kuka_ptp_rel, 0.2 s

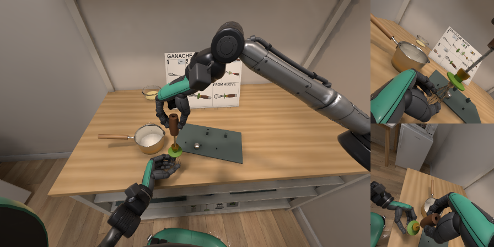R joints 79 23 -63 110 86 -78 5, 367 86 257, -10 0 -99, 20 98 -2, 19, tips 15 28 124, 24 62 125, 6 63 125, -10 43 56, -22 42 51. L joints -41 13 -12 130 -30 -7 113, 358 96 58, 59 -76 -27, -78 -62 2, 21, tips 15 -27 124, 20 -61 125, 2 -64 126, -13 -55 122, -28 -59 109. Torso joints 285. Base. Head 9 41. Camera 119 13 521, 69 11 -72, 15 -99 -1

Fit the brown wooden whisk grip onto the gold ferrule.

R: PTP_REL {A1 -1.62, A2 0.44, A3 -1.12, A4 0.59, A5 -1.61, A6 1.31, A7 -0.34}
R: GRIP(4.6)
L: GRIP(6.0)
L: SET_thumb({thumb_x -1.3, thumb_y 0.8, thumb_z 0.8})
